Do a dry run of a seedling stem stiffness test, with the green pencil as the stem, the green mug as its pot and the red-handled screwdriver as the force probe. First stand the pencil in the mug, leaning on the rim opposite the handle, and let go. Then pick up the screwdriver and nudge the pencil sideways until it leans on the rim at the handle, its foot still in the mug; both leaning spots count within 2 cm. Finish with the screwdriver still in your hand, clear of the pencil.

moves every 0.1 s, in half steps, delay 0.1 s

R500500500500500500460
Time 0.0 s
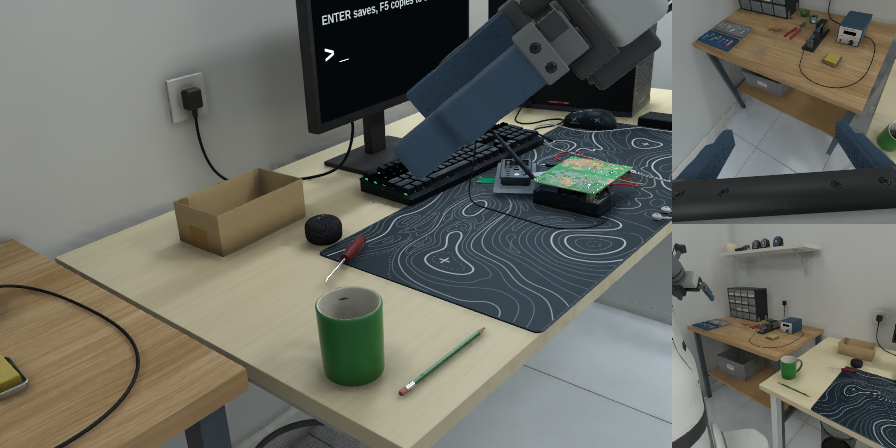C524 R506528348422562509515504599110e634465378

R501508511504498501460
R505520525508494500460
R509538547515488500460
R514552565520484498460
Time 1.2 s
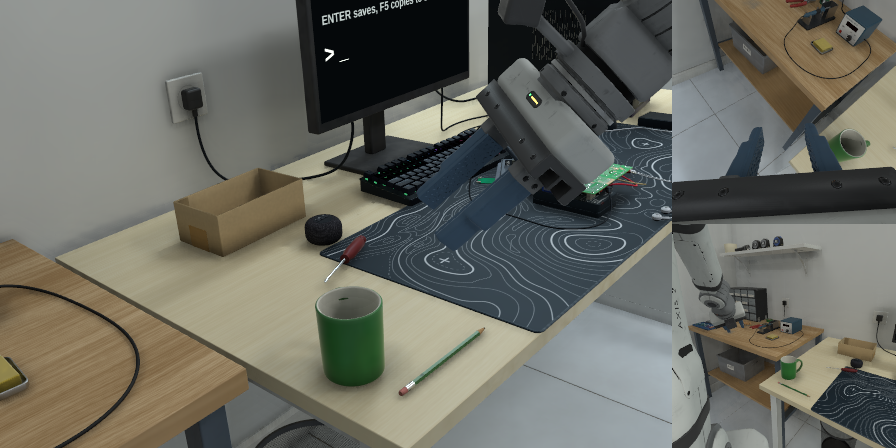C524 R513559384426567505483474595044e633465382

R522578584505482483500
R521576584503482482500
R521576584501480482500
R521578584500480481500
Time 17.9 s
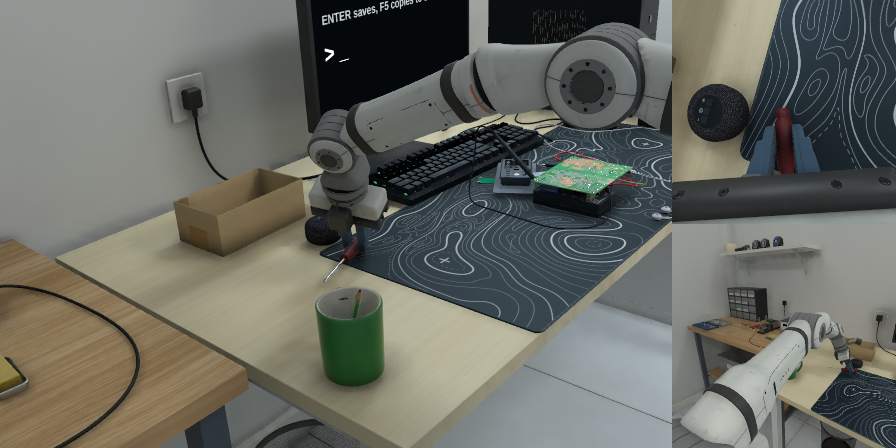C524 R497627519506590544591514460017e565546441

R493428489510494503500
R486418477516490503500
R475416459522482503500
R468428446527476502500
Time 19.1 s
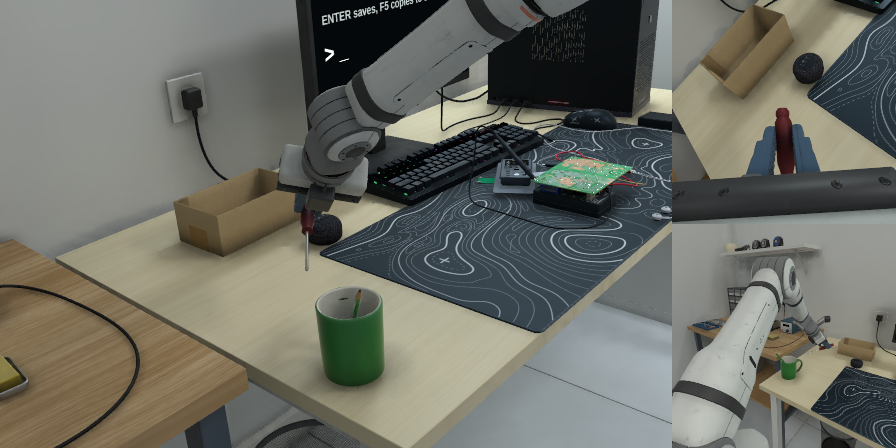C524 R479597490470569565595530512017e569509418

R454480419501462511500
R454482419499462510500
R457482416497462510500
R460482412496462507500
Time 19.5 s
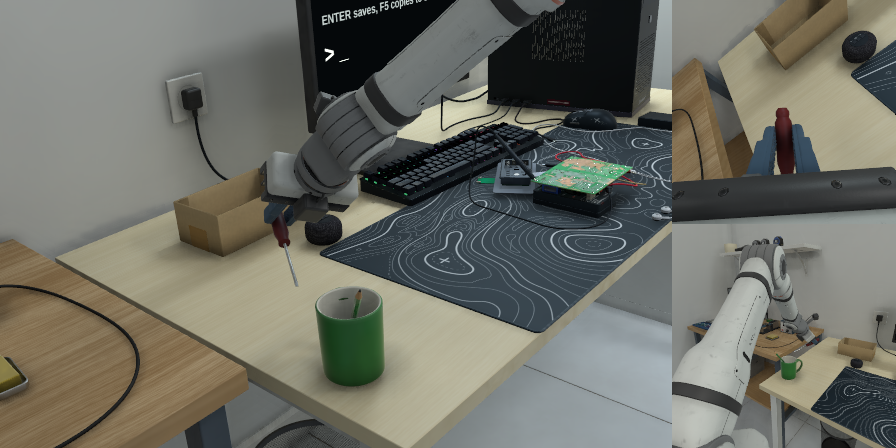C524 R470594473449565556586536536017e571503412

R467486410494460505500
R474490406493460502500
R487498404490462499500
R502506404489464495500
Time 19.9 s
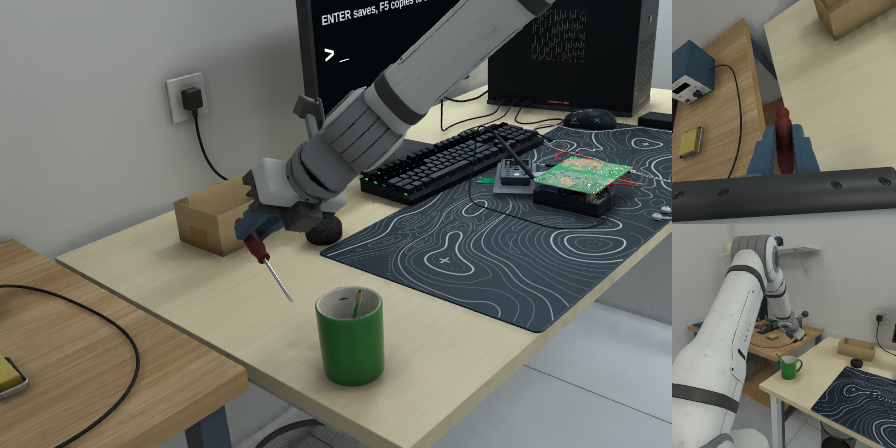C524 R463591455434565538572540557017e573499408

R520516414488466490500
R536524429490472486500
R539524453490480486500
R533518473493486488500
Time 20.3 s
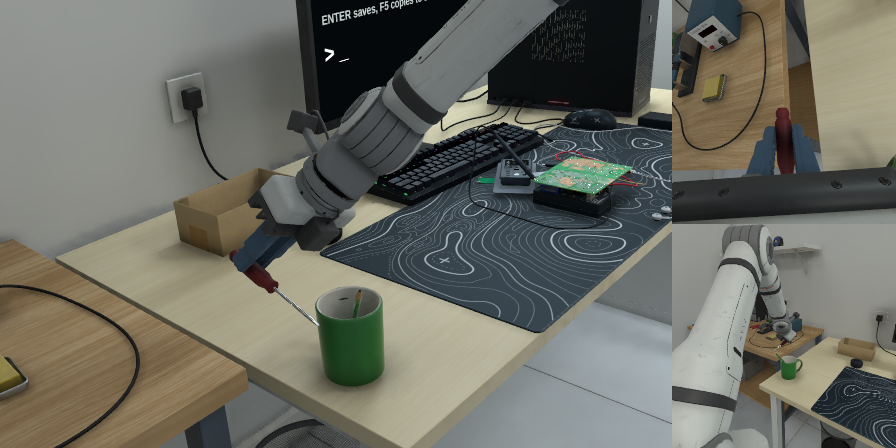C524 R465593439431569519560541568017e576495405

R518510489
R507504496499498498500
hold
hold
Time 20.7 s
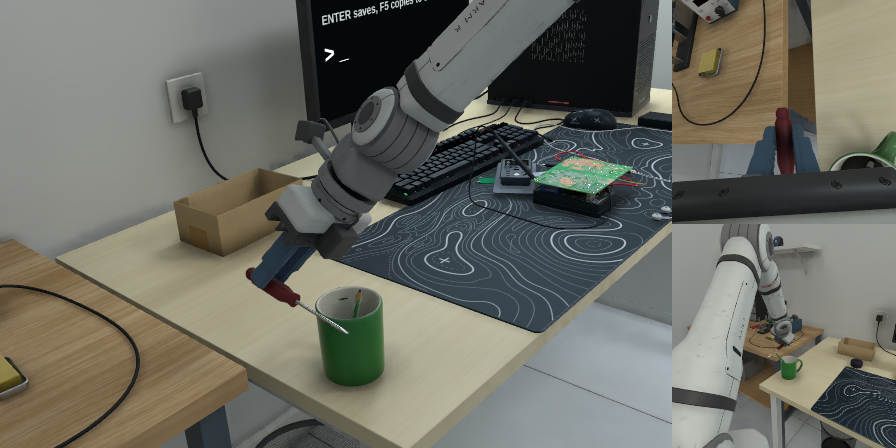C524 R470596434434574511557540571017e577493405

hold
R513500512
R527504527
R536504534
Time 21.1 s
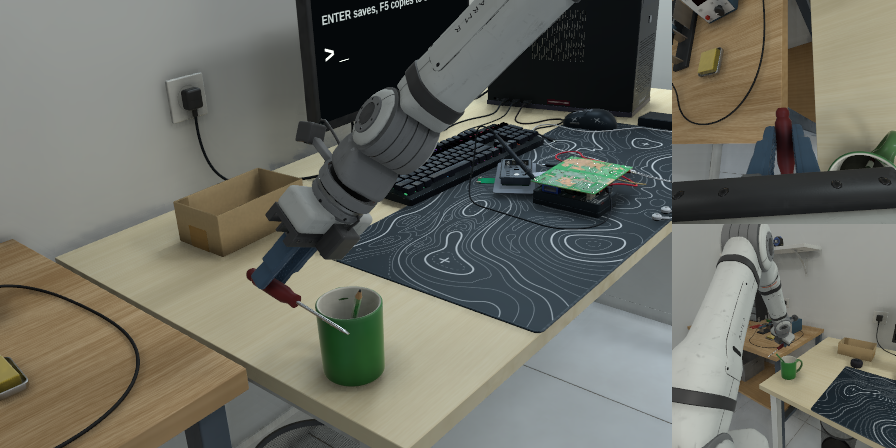C524 R471596435434575511557540571017e578493405

R535504529
R535502523501500498500
R537500517
R537498517
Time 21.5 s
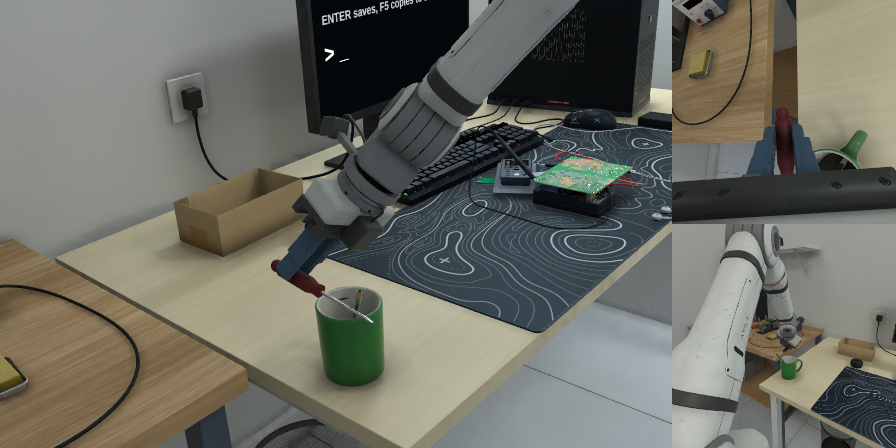C524 R478597441434574511557540571017e581491408

R533498521
R527498527500498500500
R522496530500496500500
R513494525504488499500
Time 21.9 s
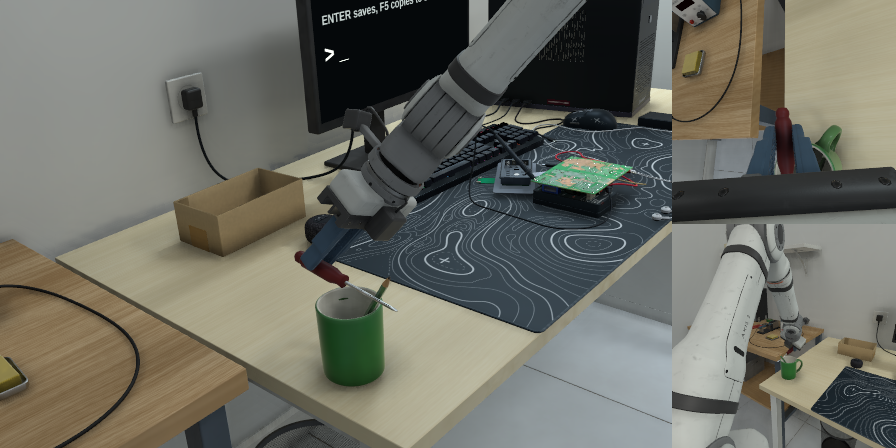C524 R485597445434575511557540572017e585489410

R504492520509480499500
R493492510513472500500
R487494502515466500500
R483494493517462499500
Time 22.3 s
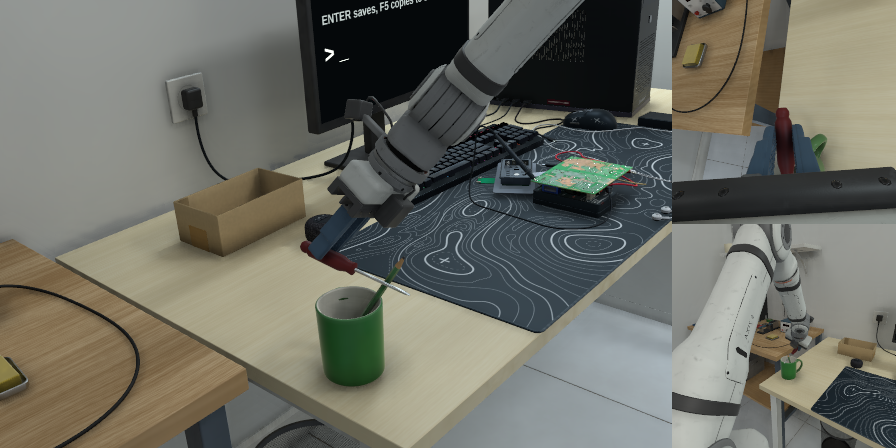C524 R486595449434575506548536580017e586489413

R485494487517462499500
R486494485516462501500
R488496486515464500500
R488496484515464498500
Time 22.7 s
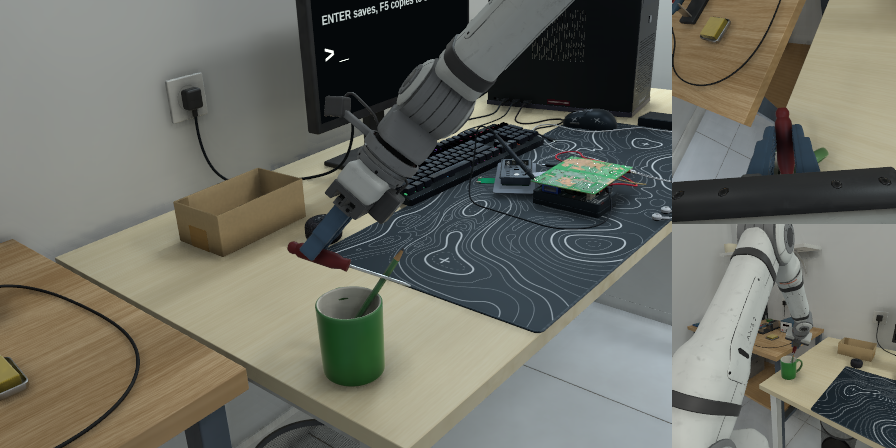C524 R483594447433574497525525593017e585491415

R489496482515464498500
R489498480517462499500
R491500483516462501500
R493502481515462500500
